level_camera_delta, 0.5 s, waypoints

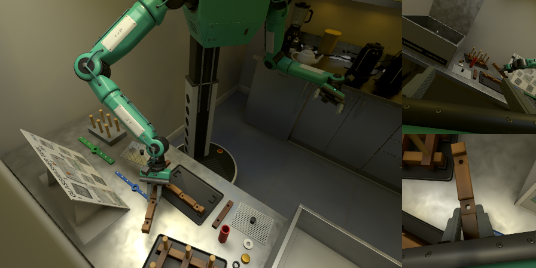R -132 761 441, -5 83 -55, -100 0 9, 24. L 611 531 812, -53 11 -84, -82 -29 49, 110. Base. Camera 848, 5 68 73, 100 -7 0

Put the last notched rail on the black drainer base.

R605501588500433500476 L500500500 B500500500
